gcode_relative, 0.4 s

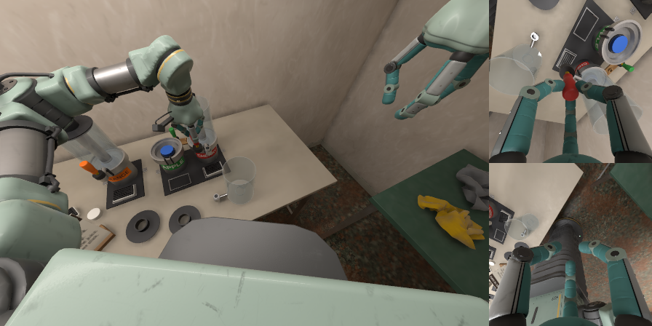R 383 -252 1352, 0 0 -100, -82 -58 0, 32, tips 0 -24 147, 21 12 146, -21 12 146. L 480 219 1141, 14 9 -99, -1 100 9, 19, tips 0 17 146, 16 -9 147, -15 -8 146. Base. Camera 100 7 1527, 58 6 -81, 10 -100 0

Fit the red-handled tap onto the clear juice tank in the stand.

T1 G91 G1 X0.0 Y-0.8 Z-0.1 A0.0 B0.0 C0.0 S31.9
T2 G91 G1 X17.9 Y-17.0 Z-15.5 A0.0 B0.0 C0.0 S3.7
T2 M100 (thumb) 0.0 0.8 0.9
T2 M100 (index) 1.8 -1.0 1.9
T2 M100 (middle) -1.9 -0.9 1.9
